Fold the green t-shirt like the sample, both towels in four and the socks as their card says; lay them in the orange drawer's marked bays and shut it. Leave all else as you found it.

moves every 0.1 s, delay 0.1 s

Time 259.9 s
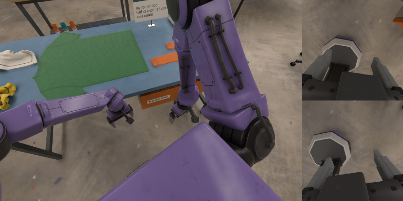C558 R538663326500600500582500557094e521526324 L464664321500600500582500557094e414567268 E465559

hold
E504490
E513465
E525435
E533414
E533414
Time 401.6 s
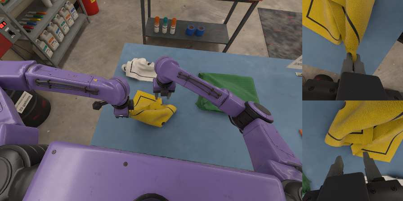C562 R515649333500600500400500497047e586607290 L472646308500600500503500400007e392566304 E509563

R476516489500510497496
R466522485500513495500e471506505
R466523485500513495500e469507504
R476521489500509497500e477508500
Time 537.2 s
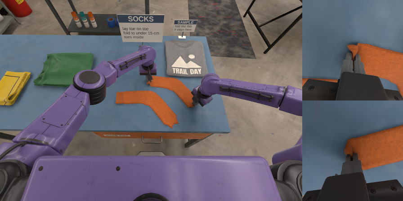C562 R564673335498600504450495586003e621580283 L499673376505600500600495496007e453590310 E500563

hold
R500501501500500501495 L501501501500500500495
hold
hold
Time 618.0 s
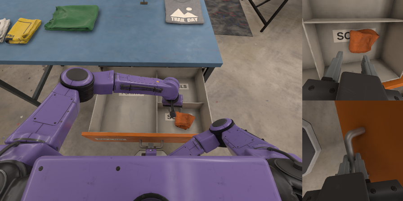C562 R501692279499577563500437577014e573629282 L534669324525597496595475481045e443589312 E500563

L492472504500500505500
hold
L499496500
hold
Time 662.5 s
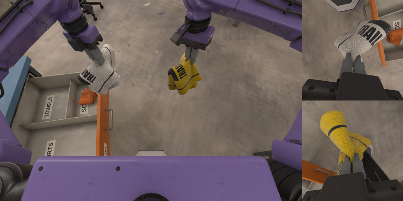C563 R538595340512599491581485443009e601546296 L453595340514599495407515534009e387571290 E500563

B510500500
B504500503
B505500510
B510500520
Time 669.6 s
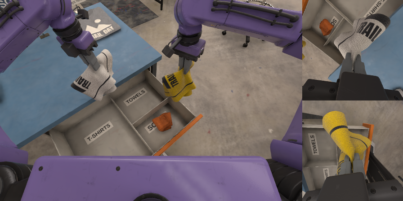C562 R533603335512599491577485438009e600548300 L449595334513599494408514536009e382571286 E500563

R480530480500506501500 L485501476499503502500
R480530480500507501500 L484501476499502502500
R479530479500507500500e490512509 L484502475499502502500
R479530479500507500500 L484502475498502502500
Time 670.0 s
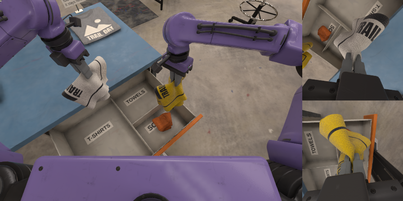C562 R525614328511599490573485433009e597552302 L443596325511599493409513539009e377570278 E500563

R479530479500507500500e486503508 L484502475498503502500
R479530480500507501500e481494507 L485502475
R479529480500507501500e478487506 L485501475499503502500
R480529482501506500500e476487506 L485501476
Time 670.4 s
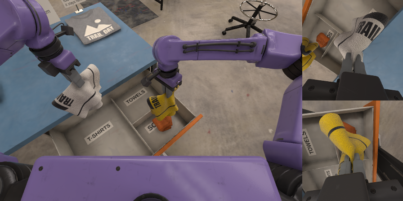C562 R518625321511599488567484427009e592554305 L438597317509599492410512541009e372569270 E500563

R484529490501505500500e478497507 L489501483
R489530500
R492530507
R494531510
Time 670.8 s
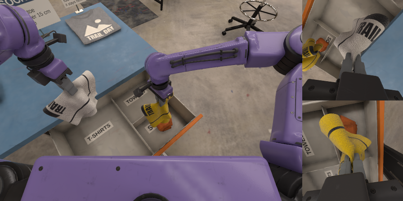C562 R512635317510599489562485423009e584552309 L434597310508599491410511543009e370569263 E500563

R493531509 L501500501500501501500
R493528508e490519506
R495520505
hold
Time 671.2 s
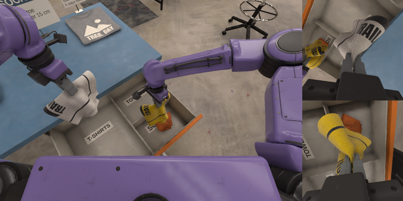C562 R509646320510599488562485423009e579558311 L434597310507599490410511543009e370569263 E500563

L500499500
hold
R500499500
hold
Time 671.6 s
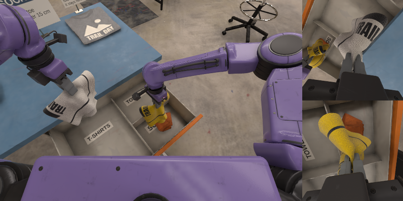C562 R509649321510599489562485423009e579560311 L434597310507599490410511543009e370568263 E500563

hold
hold
R500500500500501500500
hold
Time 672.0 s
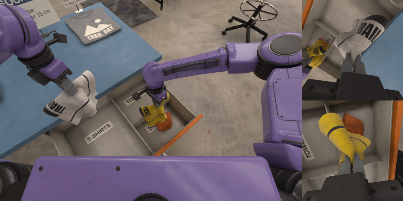C562 R509649321510599489562485423009e579560311 L434597310507599490410511543009e370568263 E500563

hold
hold
hold
hold
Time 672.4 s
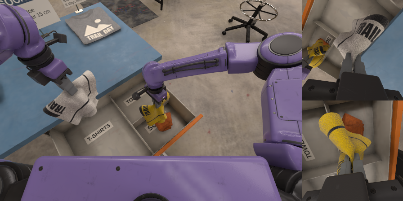C562 R509649321510599488562485423009e579560311 L434597310507599490410511543009e370568263 E500563

hold
hold
hold
hold
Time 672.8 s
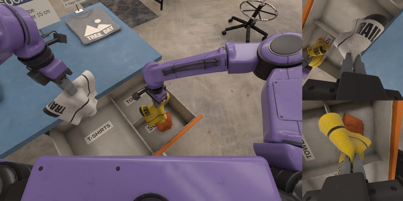C562 R509649321510599488562485423009e579560311 L434597310507599490410511543009e370568263 E500563

hold
hold
hold
hold
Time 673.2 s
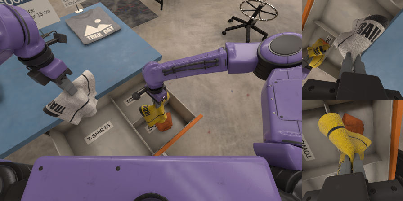C562 R509649321510599488562485423009e579560311 L434597310507599490410511543009e370568263 E500563

hold
hold
hold
hold
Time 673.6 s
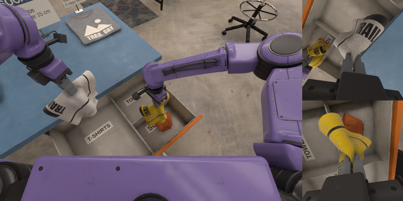C562 R509649321510599488562485423009e579560311 L434597310507599490410511543009e370568263 E500563

hold
hold
R504508495
R507516491
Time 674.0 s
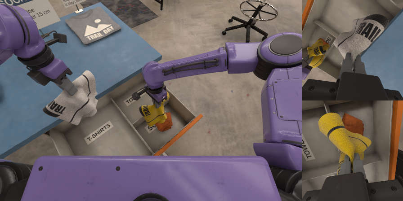C562 R509649321510599488562485423009e579560311 L434597310507599490410511543009e370568263 E500563

R510523487e506513500
R509523489
R502518497
R494511508
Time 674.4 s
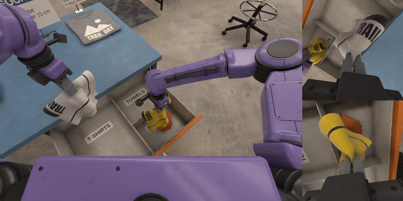C562 R512656317510599488562485423009e580563311 L434597310507599490410511543009e370568263 E500563

R488506515
R486504517
R486504518
R486504518e485510503
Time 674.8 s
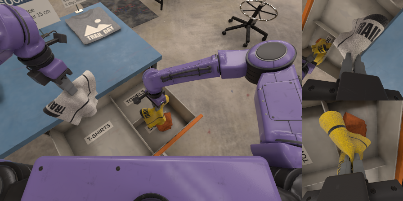C562 R508659322510599488562485423009e576566312 L434597310507599490410511543009e370568263 E500563

R486506518
R486508517
R486510516
R487510516
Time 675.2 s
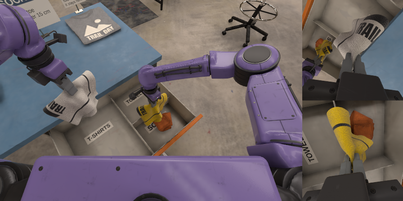C562 R503661328510599488562484423009e571569313 L434597310507599490410511543009e370568263 E500563

R487510516
R487510516
R488511516
R488513515501501501500e486516499
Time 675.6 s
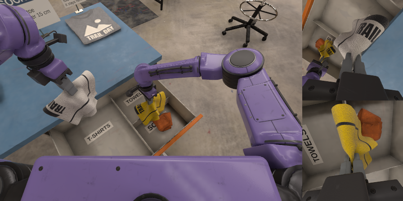C562 R498665334510599488562484423009e564573314 L434597310507599490410511543009e370568263 E500563

R489514514502500501500
R489514513502500502500
R489513514502500502500
R490513513502501502500
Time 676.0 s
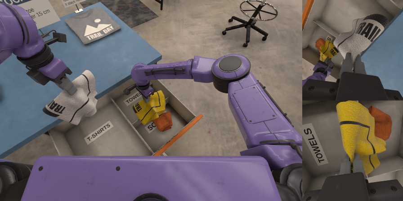C562 R494669339509599489562486423009e559578313 L434597310507599491410511543009e370568263 E500563

R493509509
hold
hold
hold
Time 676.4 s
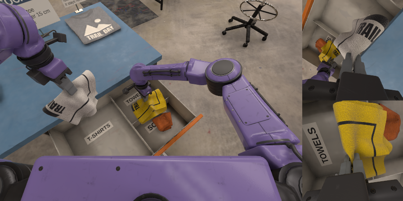C562 R492672341508599490562488423009e555581312 L434597310507599490410511543009e370568263 E500563

hold
hold
R500499501
hold
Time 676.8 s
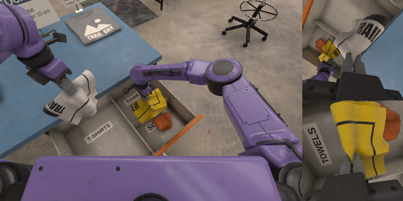C562 R492672342507599490562488422009e555581312 L434597310507599490410511543009e370568263 E500563

hold
hold
R500500501501500500500
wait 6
R497506503501500501500
R494512507503500502500
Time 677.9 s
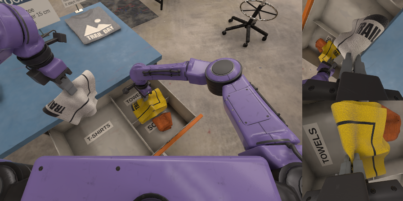C562 R492672342508599491562488423009e555581313 L434597310507599490410511543009e370568263 E500563

R491517510504500503500
R490518511505500504500
R491518511505500504500e492516496
R491518511505500504500
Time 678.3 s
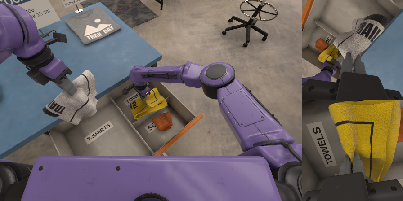C562 R489678345505600495563493422009e552584311 L434597310507599490410511543009e370568263 E500563

R491518511505501504500
R491519511506500505500
R491519511506500505500
R491519511506500505500
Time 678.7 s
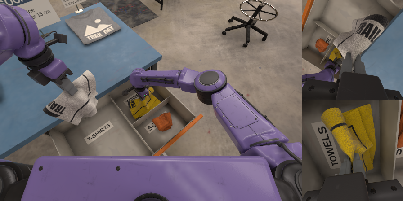C562 R486685349500600500563500422009e549590310 L434597310507599490411511543009e370568263 E500563

R491520511506500505500
R491520511506500505500
R491519510506500505500
R492517511506500505500
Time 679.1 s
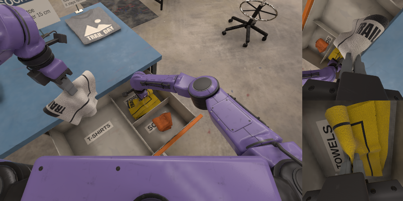C562 R483692353495600506562508422009e546595307 L434597310507599490410511543009e370568263 E500563

R492516510506500505500
R493516510506500505500
R492515510506500505500
R493515509506500504500
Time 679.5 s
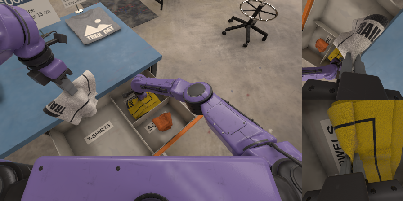C562 R480698356489599512562516423009e542599304 L434597310507599490410511543009e370568263 E500563

R495510507
hold
hold
R500501500501500501500
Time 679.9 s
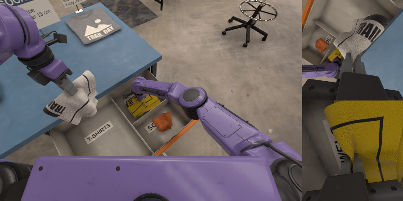C562 R479701359487598517561521424009e539602302 L434597310507599491410511543009e370569263 E500563

hold
hold
hold
hold
R499501501500500500510
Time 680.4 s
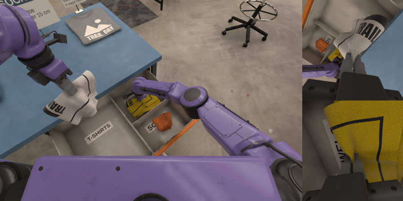C562 R479701359486598517561522424009e539602302 L434597310507599490410511543009e370569263 E500563

R499500501500500500515
R499499501501500500500
R499498501501500501511
R499498501501500501500
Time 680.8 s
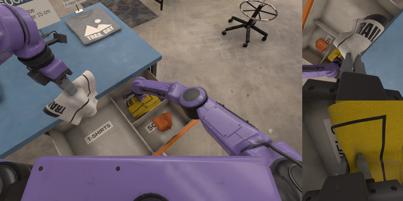C562 R479701359486598517561522424034e539602302 L434597310507599490410511543009e370569263 E500563

R499498501501500501512
R499498501
R500497501
R501490499501500501500e513493508
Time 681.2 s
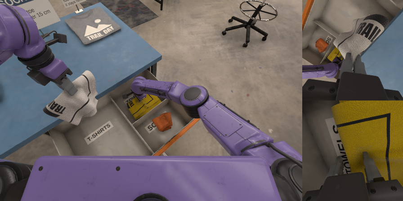C562 R478700359485597518561523424047e540601302 L434597310507599490410511543009e370568263 E500563

R503481497e523485514
R505475495501500501500
R506472493501500501500
R509470489499500499500
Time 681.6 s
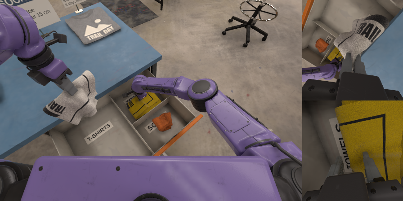C562 R479693358484597520561525425047e546597306 L434597310507599490410511543009e370568263 E500563

R511468486497500498500
R513467484495500497500
R514466483495500496500e522474508
R514466483495500496500
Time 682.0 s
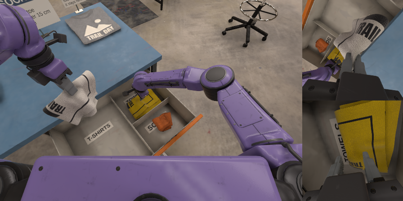C562 R483682353486598517561522424047e554587311 L434597310507599490410511543009e370568263 E500563

R515466484495499496500
R520466488495495495500
R527467492495491495500
R532468496495487495500e529481501
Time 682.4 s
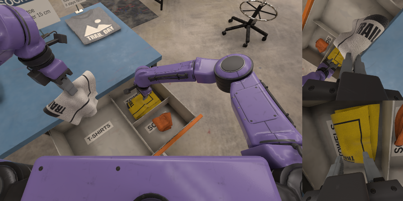C562 R489671348491599512564515425047e561578313 L434597310507599490410511543009e370569263 E500563

R534468497495486495500
R534468498495485495500
R535468498495485494500
R535468498495486494500e526482495
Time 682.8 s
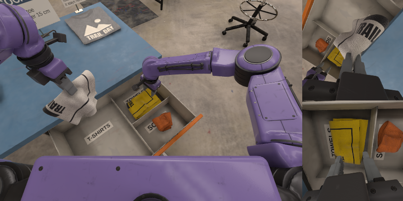C562 R500659347495600506577507436047e571570313 L434597310507599491410511543009e370568263 E500563

R532470497495487495500e525484494
R523478498496490497500e516489496
Re507494498
hold
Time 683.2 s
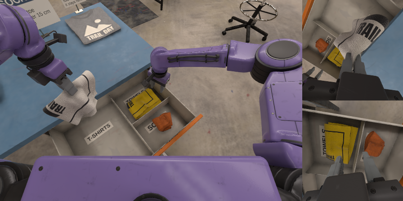C562 R510650347499600501585501448047e580564311 L434597310507599490410511543009e370568263 E500563

hold
hold
hold
hold
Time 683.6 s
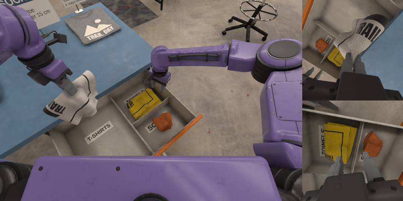C562 R511650346500600500586500448047e581564311 L434597310507599490410511543009e370568263 E500563

hold
hold
hold
hold
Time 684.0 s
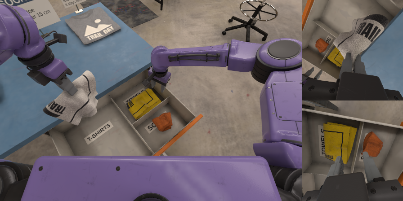C562 R511650347500600500586500448047e580564311 L434597310507599490410511543009e370568263 E500563

hold
hold
hold
hold
